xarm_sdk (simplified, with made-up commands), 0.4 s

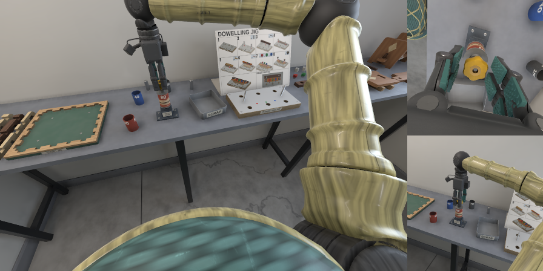R 697 2 167, -1 0 -100, 100 -3 -1, 49. Camera 127 -21 454, 65 -17 -74, -26 -97 0
arm.set_servo_cartesian([697.1, 1.9, 167.0, -179.7, 0.3, 88.1])
arm.set_gripper_position(372)

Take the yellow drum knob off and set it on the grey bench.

arm.set_servo_cartesian([697.8, 1.5, 166.9, -180.1, 0.4, 38.8])
